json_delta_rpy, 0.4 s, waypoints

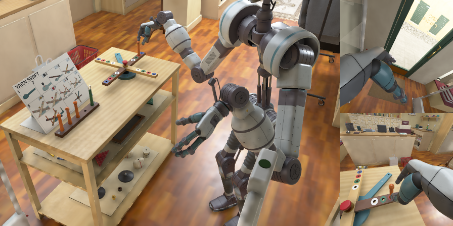R 322 -883 175, 45 6 -89, 16 -99 2, 22, tips 21 29 153, 22 87 155, 9 55 90. L 619 341 383, 70 -44 -57, -48 -87 10, 119, tips 21 14 152, 30 -130 154, 6 -130 154. Base. Camera 1029 1157 1182, -33 -72 -61, -91 41 1

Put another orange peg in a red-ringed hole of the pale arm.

{"right": {"position": {"x": 31.9, "y": 55.7, "z": 57.8}, "rotation": {"roll": 0.1, "pitch": 0.1, "yaw": 0.0}, "thumb": {"thumb_x": 0.4, "thumb_y": 0.5, "thumb_z": 0.0}, "index": {"index_x": 0.0, "index_y": -0.7, "index_z": 0.0}, "middle": {"middle_x": 0.0, "middle_y": -0.5, "middle_z": 3.3}}, "left": {"position": {"x": -0.1, "y": 0.0, "z": -0.2}, "thumb": {"thumb_x": 0.0, "thumb_y": -0.1, "thumb_z": 0.0}, "index": {"index_x": 0.0, "index_y": 0.1, "index_z": 0.0}, "middle": {"middle_x": 0.0, "middle_y": 0.1, "middle_z": 0.0}}}
